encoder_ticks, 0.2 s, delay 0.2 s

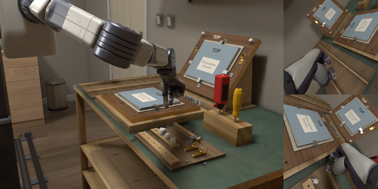R joints 48 68 -71 109 64 -40 11, 501 -276 107, -3 1 -100, 84 55 -2, 11, tips 15 28 124, 15 65 125, 7 43 73, -10 40 65, -21 39 59. L joints 9 80 -20 125 67 -51 15, 451 321 203, 0 0 -100, -90 43 0, 5, tips 18 -33 106, 18 -61 108, 6 -43 74, -10 -40 66, -22 -39 60. Torso joints 822. Base. Camera -100 -1201 493, 44 85 -30, 89 -46 0
2598,2823,1235,3283,2776,1593,2172,11,15,28,124,15,65,125,7,43,73,-10,40,65,-21,39,59,2153,2961,1818,3465,2811,1471,2220,5,18,-33,106,18,-61,108,6,-43,74,-10,-40,66,-22,-39,60,822,0,0,2048

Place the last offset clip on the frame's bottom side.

2608,2849,1258,3115,3242,1521,1473,13,15,27,124,15,67,125,6,44,75,-10,40,66,-21,39,59,2154,2961,1818,3464,2811,1471,2219,5,18,-32,106,18,-61,107,6,-44,74,-10,-40,66,-21,-40,60,822,0,0,2048
